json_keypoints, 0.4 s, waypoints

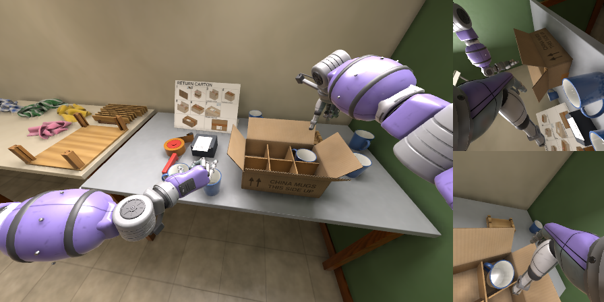R 710 -278 1044, -4 -3 -100, 67 -74 0, 67, tips 15 -9 124, 15 103 125, 6 44 74, -10 40 66. L 482 144 988, 94 20 -27, -24 96 -13, 70, tips 15 12 123, 16 -103 125, 6 -43 75, -10 -40 66. Base. Head 7 41. Camera 162 11 1341, 75 10 -66, 13 -99 0
{"right": {"points": [715.2, -274.0, 1163.4, 680.4, -246.0, 1043.7, 739.4, -310.5, 1043.4], "thumb": [15.2, -9.0, 124.0], "index": [15.3, 102.8, 124.7], "middle": [6.3, 43.8, 74.2], "ring": [-10.0, 40.2, 65.7]}, "left": {"points": [368.9, 120.2, 1020.1, 471.1, 187.5, 981.9, 492.8, 100.7, 993.3], "thumb": [15.2, 11.9, 123.1], "index": [15.7, -103.4, 124.5], "middle": [6.3, -43.1, 74.5], "ring": [-9.8, -39.7, 66.3]}, "base": [0.0, 0.0, 0.000], "head": [0.131, 0.720]}

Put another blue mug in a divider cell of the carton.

{"right": {"points": [715.2, -274.2, 1163.4, 680.4, -246.0, 1043.7, 739.5, -310.6, 1043.4], "thumb": [15.2, -9.3, 124.3], "index": [15.3, 103.2, 124.2], "middle": [6.3, 44.0, 73.7], "ring": [-10.2, 40.2, 65.2]}, "left": {"points": [404.4, 117.1, 1051.1, 467.9, 201.9, 978.8, 519.7, 129.9, 996.3], "thumb": [15.3, 11.9, 123.1], "index": [16.5, -105.4, 124.3], "middle": [6.1, -42.8, 74.6], "ring": [-9.8, -39.7, 66.2]}, "base": [0.0, 0.1, 0.000]}
